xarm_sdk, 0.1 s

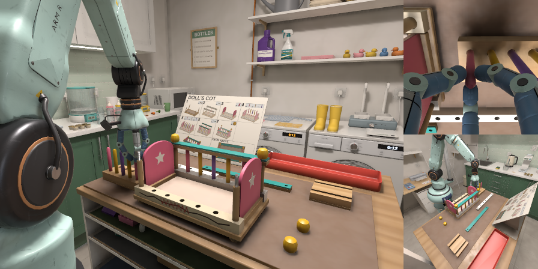R 365 220 116, 0 0 -100, 50 86 0, 12, tips 0 -14 146, 12 7 147, -13 7 146. Base. Camera -90 -329 354, 81 54 -24, 55 -84 -1
arm.set_servo_cartesian([364.8, 219.5, 116.2, 179.9, 0.0, 149.7])
arm.set_gripper_position(74)
arm.move_thumb(0.0, -14.1, 146.1)
arm.move_index(12.1, 6.7, 146.9)
arm.move_middle(-12.7, 7.0, 146.4)
base.move(0.0, 0.0, 0.0)

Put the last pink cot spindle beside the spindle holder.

arm.set_servo_cartesian([364.8, 219.5, 116.0, 179.9, 0.0, 149.7])
arm.set_gripper_position(112)
arm.move_thumb(0.0, -17.6, 146.1)
arm.move_index(15.3, 9.1, 146.9)
arm.move_middle(-14.7, 8.0, 146.5)
